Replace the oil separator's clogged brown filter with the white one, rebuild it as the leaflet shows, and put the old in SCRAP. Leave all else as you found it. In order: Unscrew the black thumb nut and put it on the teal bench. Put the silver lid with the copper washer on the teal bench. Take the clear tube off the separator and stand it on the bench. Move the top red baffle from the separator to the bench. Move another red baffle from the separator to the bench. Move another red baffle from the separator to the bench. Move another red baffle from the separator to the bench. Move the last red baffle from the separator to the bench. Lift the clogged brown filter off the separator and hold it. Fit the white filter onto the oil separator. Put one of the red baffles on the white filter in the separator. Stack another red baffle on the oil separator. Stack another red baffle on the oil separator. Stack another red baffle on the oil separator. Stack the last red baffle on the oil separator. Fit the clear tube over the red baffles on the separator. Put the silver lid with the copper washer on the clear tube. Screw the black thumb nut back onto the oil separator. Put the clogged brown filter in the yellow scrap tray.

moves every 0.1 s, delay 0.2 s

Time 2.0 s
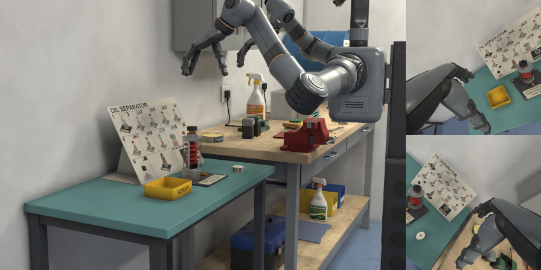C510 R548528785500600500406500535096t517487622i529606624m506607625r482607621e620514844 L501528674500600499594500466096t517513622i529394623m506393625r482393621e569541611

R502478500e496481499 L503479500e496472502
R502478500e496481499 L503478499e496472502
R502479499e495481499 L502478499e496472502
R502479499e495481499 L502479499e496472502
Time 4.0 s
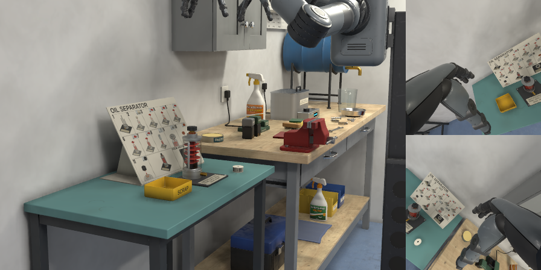C510 R547484785500600500406500535096t517487622i529606623m506607625r482607621e620469844 L500485674500600499594500466096t517513622i529394623m506393625r482393621e570496611

R502499499
hold
hold
B503500505
B509500519
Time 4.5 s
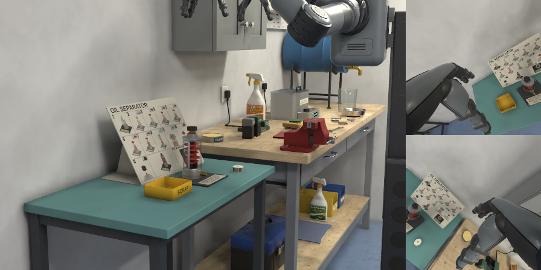C510 R547484785500600500406500535096t517487622i529606624m506607625r482607621e620469844 L500485674500600499594500466096t517513622i529394623m506393625r482393621e570496611

B517501538
R497501498 L498502498 B525501554
L497503496 B530502562
B531502567
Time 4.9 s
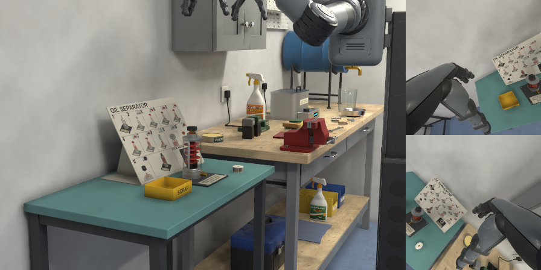C510 R539484780500600500404500528096t517487622i529606624m506607625r482607621e610469844 L500484666499600499596500473096t517513622i529394623m506393625r482393621e572496609

L501502497 B529502564
B526501551
B519501536
L507498504 B511500519
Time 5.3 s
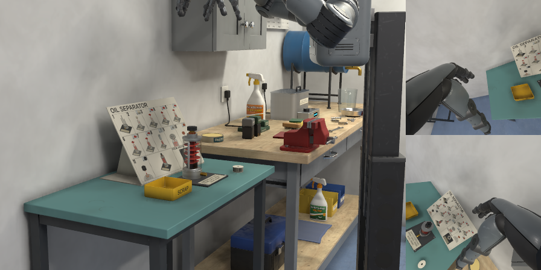C510 R513485760501600500400501509096t517487622i529606623m506607625r482607621e573469837 L498485640500600499600500493096t517513622i529394623m506393625r482393621e582496600

hold
R505500504 L504499505
R504500503
hold
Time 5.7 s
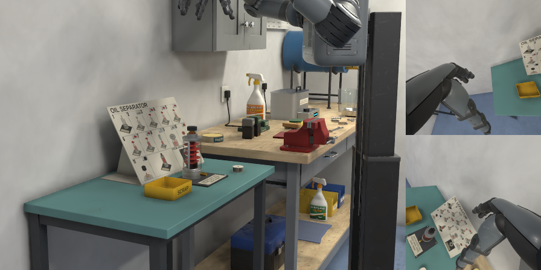C510 R509484754500600500400500504096t517487622i529606623m506607625r482607621e559469833 L499485634500600499600500498096t517513622i529394623m506393625r482393621e585496597

hold
hold
hold
hold
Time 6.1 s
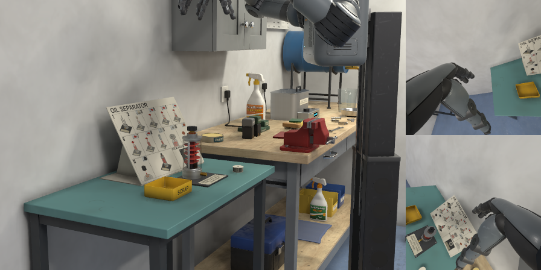C510 R509484755500600500400500504096t517487622i529606623m506607625r482607621e560469834 L499485635500600499600500497096t517513622i529394623m506393625r482393621e585496597

hold
hold
R502501500 L503501499
R502502497499500500500
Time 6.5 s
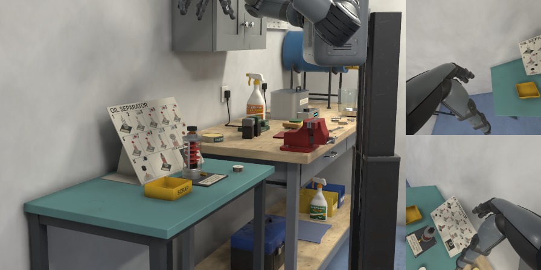C510 R509484755500600500400500504096t517487622i529606623m506607625r482607621e560469834 L499485635500600499600500497096t517513622i529394623m506393625r482393621e585496597

R503504494496501499500
R504505491493501497500e496505498
R506506488490502496500e496506498
R508507484487503495500e496507498
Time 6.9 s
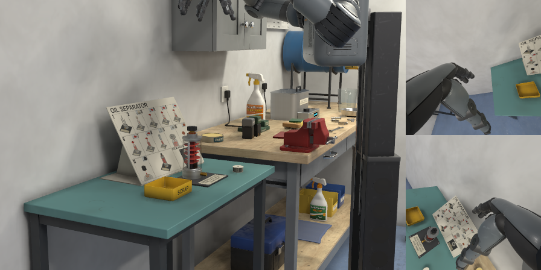C510 R509485753502600496400502505096t517487622i529606623m506607625r482607621e560469834 L499485634500600499600500497096t517513622i529394623m506393625r482393621e585496597

R509509480485504493500e495509498
R510509476482505491500e495510498
R512508473479507489500e495511497
R514506471477509486500e496512499
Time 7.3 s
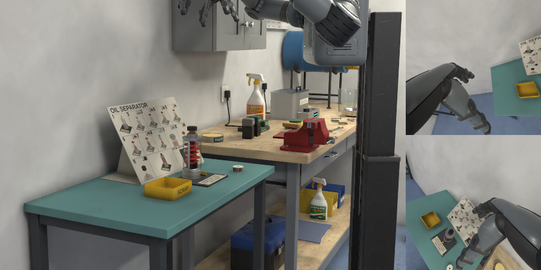C510 R512489745510596475401512509096t517487622i529606623m506607625r482607621e560471834 L499485635500600499600500498096t517513622i529394623m506393625r482393621e585496597

R515505470474511483500e497513499
R515501469472513479500e497514499
R515497470472514476500e496516498
R514494470471517472500e496516497
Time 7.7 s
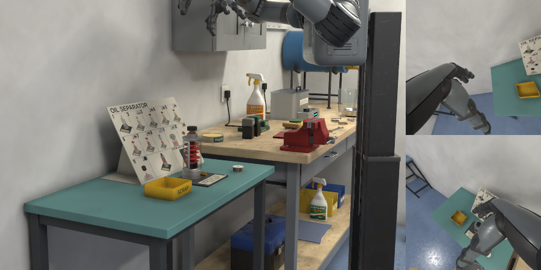C510 R518490730524577440409539514096t517487622i529606623m506607625r482607621e560475835 L499485635500600499600500498096t517513622i529394623m506393625r482393621e585496597

R511490472470519467500e497517499
R508487475470521463500e498517499
R503484479470522458500e499517499
R496482483470523454500e499520499
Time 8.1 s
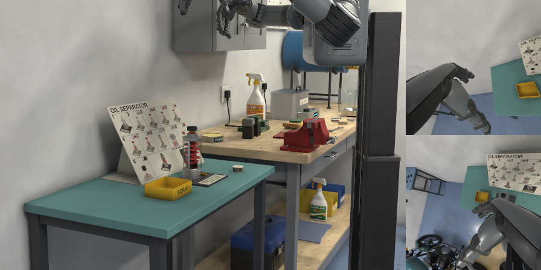C510 R523485716527529408441580508096t517487622i529606623m506607625r482607621e560480835 L499485635500600499600500498096t517513622i529394623m506393625r482393621e585496597

R489483488470525449500e499522498
R482486493471525445500e498522496
R474489498470524442500e500522498
R468495502469524439500
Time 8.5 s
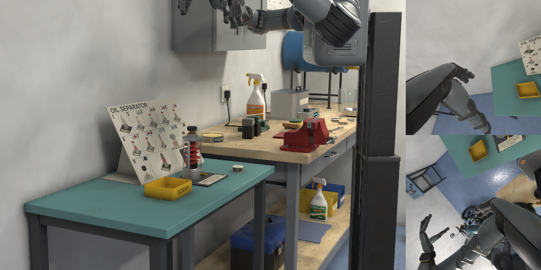C510 R518476709490476404507597475096t517487622i529606623m506607625r482607621e561486836 L499485635500600499600500497096t517513622i529394623m506393625r482393621e585496597

R464501506468524436500
R461507509466523435500
R461514511466523438500
R465520511467522442500
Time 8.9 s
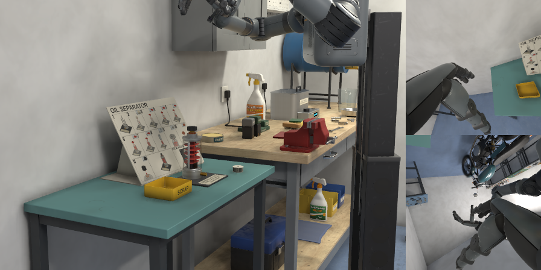C510 R500474711430474434557536426096t517487622i529606623m506607625r482607621e563494836 L499485635500600499600500497096t517513622i529394623m506393625r482393621e585496597

R470525510468521447500
R475529510469521450500e494528483
R481532509471521454500e494524484
R488536508473522457500e493523482
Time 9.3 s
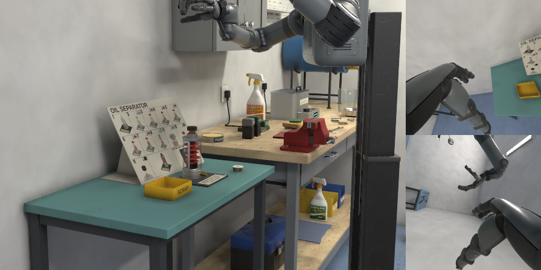C510 R484485717409523464522453415096t517487622i529606623m506607625r482607621e562505833 L499485635500600499600500498096t517513622i529394623m506393625r482393621e585496597

R494539507476522459500e493522481
R499542506478522460500e494521481
R504544506481522462500e495519481
R508544506484523465500e495516482
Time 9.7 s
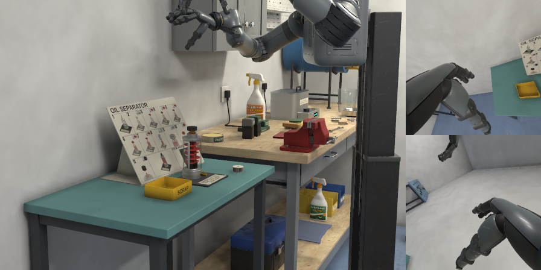C510 R479503721430566474455430444096t517487622i529606623m506607625r482607621e561515827 L499485635500600499600500497096t517513622i529394623m506393625r482393621e585496597

R510543507488523469500e494513483
R511541509492522472500e493511483
R511538511495522475500e492508484
R510534513498522478500e491505484
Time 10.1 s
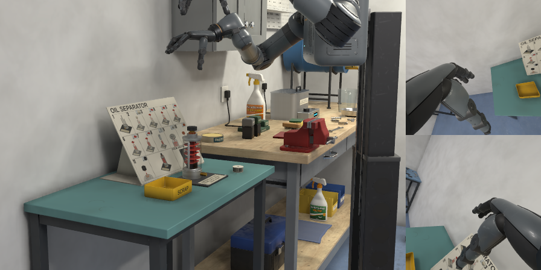C510 R483524725461589474412456483096t517487622i529606623m506607625r482607621e561523820 L499485635500600499600500497096t517513622i529394623m506393625r482393621e585496597

R509530514501521482500e491503485
R508526515504520485500e490501486
R507522516506518487500e489499486
R506518516506517489500e490498488
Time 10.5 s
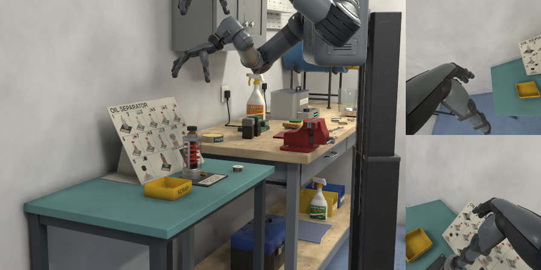C510 R488539731483597481402486516096t517487622i529606623m506607625r482607621e559527815 L499485635500600499600500498096t517513622i529394623m506393625r482393621e585496597

R505514515506515492500e490498489
R505511514506513494500e491498490
R504508512506511495500e492497491
R504506510505509496500e492496492
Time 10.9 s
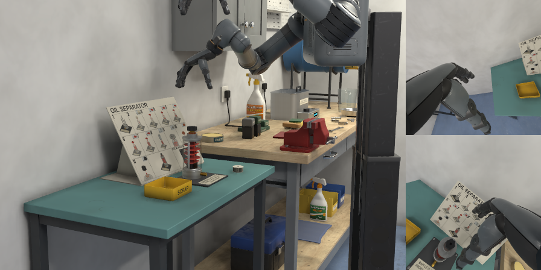C510 R490546738495600492408498539096t517487622i529606623m506607625r482607621e557527811 L499485635500600499600500497096t517513622i529394623m506393625r482393621e585496597

R504505508504507497500
R503503505503504498500
R502501502502502499500
R502501501
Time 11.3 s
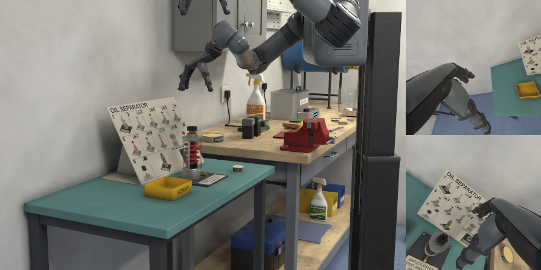C510 R491548743500600499414500551096t517487622i529606623m506607625r482607621e555527808 L499485635500600499600500497096t517513622i529394623m506393625r482393621e585496597

hold
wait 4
R503501500
hold
hold
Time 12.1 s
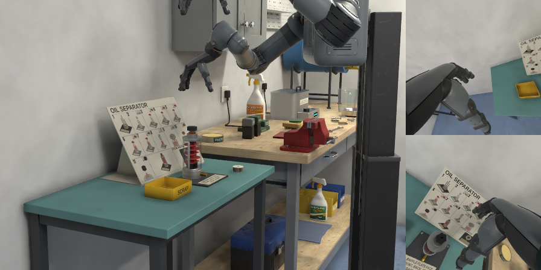C510 R491548743500600500414500552096t517487622i529606623m506607625r482607621e555527808 L499485635500600499600500497096t517513622i529394623m506393625r482393621e585496597

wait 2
Rr501492501
Rr503463497
Rr505438472
Rr504445451
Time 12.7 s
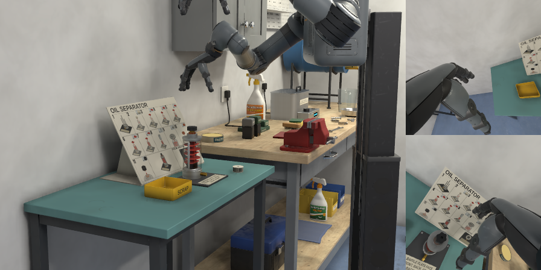C510 R492549743500600500414500552096t517487622i529606623m506607625r482605621e555527808 L499485635500600499600500497096t517513622i529394623m506393625r482393621e585496597

Rr502471454
Rr500493474
hold
Rr500500495
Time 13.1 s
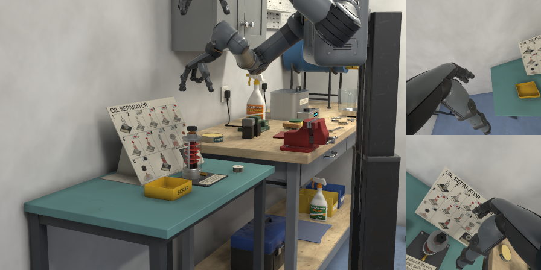C510 R492549743500600500414500552096t517487622i529606623m506607625r487541578e555527808 L499485635500600499600500497096t517513622i529394623m506393625r482393621e585496597

R501505499t500505501i499495501m500494500r500501496 L498501503
R500513496t500511502i499489501m500489500 L490501507
R497524492t500513502i499489501m500488500 L479501512
R495534489t500512501i499488500m500488500 L468501517
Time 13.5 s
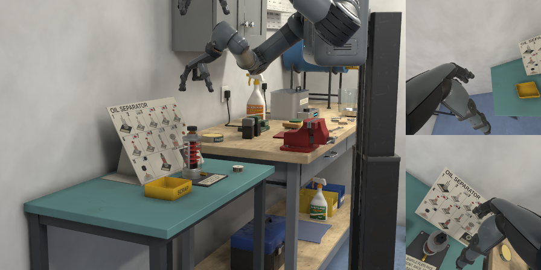C510 R492549743500600500414500552096t517488622i529605624m506606625r487540568e555527808 L498485635500600499600500497096t517513622i529394623m506393625r482393621e584495597

R494540487i500495500m500489500 L460501520
R494540486i500496500m500495500e497504486 L457501522
R495533488t500503498i500496500m500496500e496502487 L457501524
R497523492t500501500i500495500m500496500r500500499e496502489 L457501525
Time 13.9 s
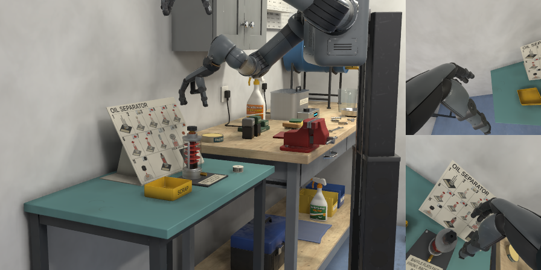C510 R489563738501600500415500552071t517503625i528590625m506591625r487541567e556530804 L484485642501600499600499497096t517513622i529394623m506393625r482393621e575486599

R500514496t500516501i499488500m500489499r500500497e497501492 L457500525499500501500
Rt500502500i500499500m500499500r500499500 L457500525
R502501500t500513499i500495500m500496499r500500499 L457500526
Rt500495499i500505500m500506501r500500502 L458501526
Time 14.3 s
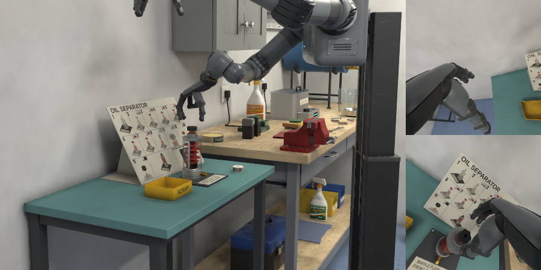C510 R487574734500600500414500552061t517507624i527584625m506584624r487541566e556532801 L464485652501600499600499498096t517513622i529394623m506393625r482393621e556485609

Rm500504500r500500501 L457501525
L457501524
L459501524
L462501524
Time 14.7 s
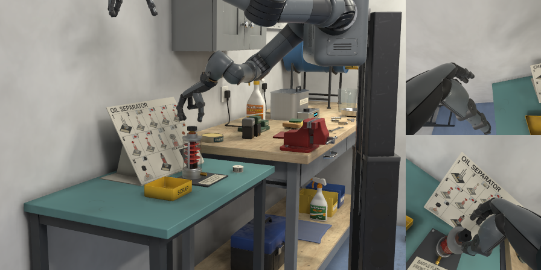C510 R487574734500600500414500552058t517511624i527585625m506585625r487540567e556532801 L444485663501600499600499498096t517513622i529394623m506393625r482393621e540482625

Rt500499500 L470501520
L481501514
L491501508
L500501503
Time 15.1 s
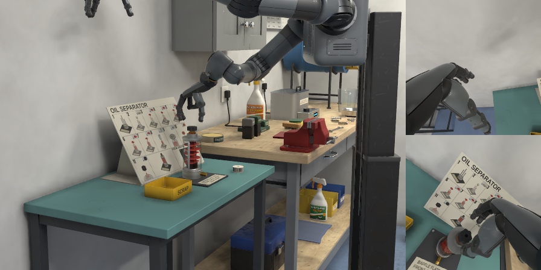C510 R487574735500600500414500552062t517508624i527586625m506587624r487540567e556532801 L426485672502600499600498498096t517513622i529394623m506393625r482393621e531475644

hold
hold
hold
hold
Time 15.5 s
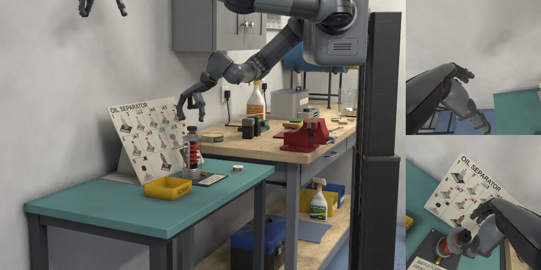C510 R487574734500600500414500552063t517507624i527586625m506587624r487540567e556532801 L423485674501600499600499497096t517513622i529394623m506393625r482393621e529473649

hold
L505502503
L506502502
L506502501
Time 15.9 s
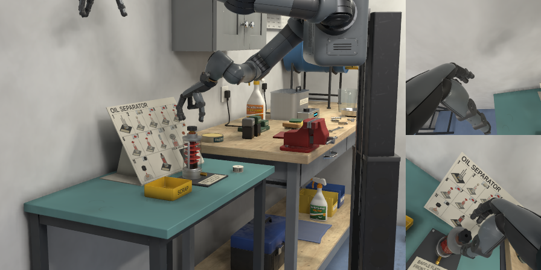C510 R487574734500600500414500552063t517507624i527586625m506587624r487540567e556532801 L423485674500600499600500498096t517513622i529394623m506393625r482393621e529473649

hold
hold
R502507502500501500500t500504500i500496500m500496500
R503514503500502500500t500505500m500495500
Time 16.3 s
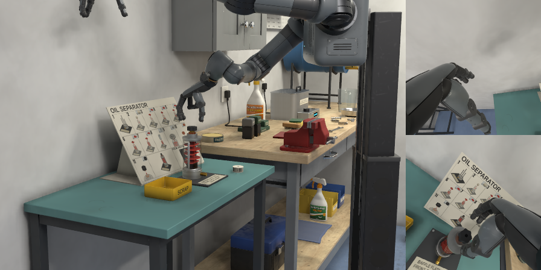C510 R487574734500600500414500552063t517507624i527586625m506587624r487540567e556532801 L423485675500600499600500498096t517513622i529394623m506393625r482393621e529474649

R503516502500506500500i500496500m500495500
R502515501500511500500t500504500i500496500m500495500
R502512500500513500500t500504500i500495500m500495500
R502508500500513500500t500504500
